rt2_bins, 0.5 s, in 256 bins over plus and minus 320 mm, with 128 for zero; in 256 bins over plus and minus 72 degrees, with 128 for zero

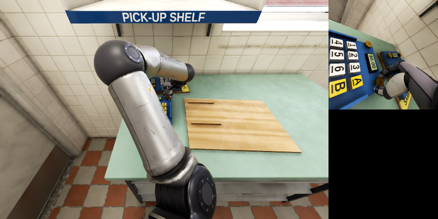R 268 -559 41, 0 0 -100, 82 -57 0, 19, tips 12 23 104, 20 53 105, 5 54 105, -8 34 50. Base. Head -67 45. Camera 82 -77 459, 28 -65 -70, -92 -39 0

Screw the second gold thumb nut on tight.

0 128 128 128 128 128 58 243 128 127 128 128 128 128 128 128 128 128 128 127 128 128 128 128 128
